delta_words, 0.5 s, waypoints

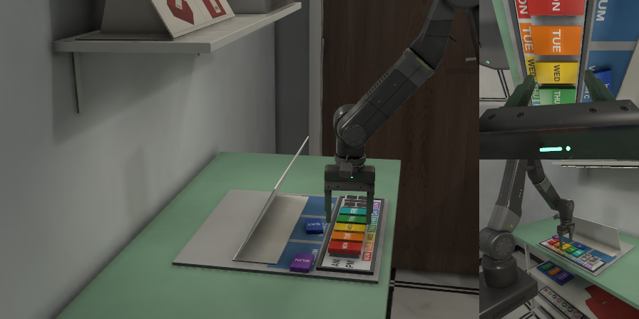R 235 588 1442, 0 100 1, -99 0 16, 79. Base. Camera 645, -1 29 96, 100 3 0

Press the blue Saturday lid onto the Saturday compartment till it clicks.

R left 25 up 4 away 20 tipaway 1 ccw 34 B500500500
